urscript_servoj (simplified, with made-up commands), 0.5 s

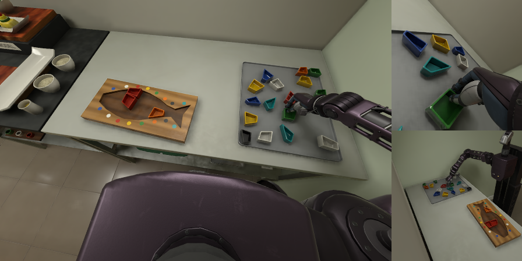R joints 71 83 -93 107 56 -35 37, 469 -363 24, 5 0 -100, 100 8 5, 0, tips 12 32 105, 20 45 106, 6 45 107, -8 34 56, -18 33 50. Torso joints 665. Base. Camera 110 3 503, 41 5 -91, 11 -99 0
servoj([1.2394, 1.4427, -1.6249, 1.8712, 0.9806, -0.6025, 0.6518])
rq_move(254)
set_thumb([0.012, 0.032, 0.105])
set_index([0.020, 0.045, 0.106])
set_middle([0.006, 0.045, 0.107])
set_ring([-0.008, 0.034, 0.056])
set_little([-0.018, 0.033, 0.050])
set_torso([0.665])
set_base([0.000, 0.000, 0.0000])

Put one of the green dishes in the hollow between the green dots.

servoj([1.2814, 1.4688, -1.5891, 1.9055, 1.0508, -0.6684, 0.5994])
set_thumb([0.014, 0.047, 0.099])
set_index([0.018, 0.039, 0.103])
set_middle([0.005, 0.038, 0.101])
set_ring([-0.008, 0.034, 0.053])
set_little([-0.017, 0.033, 0.048])
set_base([0.000, 0.000, -0.0004])
